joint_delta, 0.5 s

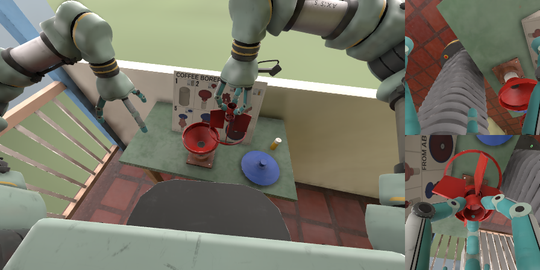R joints 108 23 -87 102 -111 118 65, 445 -59 1103, -1 1 -100, -92 39 1, 25, tips 0 -18 145, 18 12 146, -18 11 146. L joints 95 55 -76 115 -128 136 2, 419 279 1059, -5 1 -100, 98 -17 -5, 142, tips 0 90 142, 78 -45 142, -78 -45 142. Torso joints 369. Base. Camera 101 7 1395, 61 5 -79, 8 -100 0

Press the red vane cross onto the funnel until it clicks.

R477358513428490477581506t500534476i458475459m542475459 L500499500500500500501500t500500500i501500500m500500500 B500500500
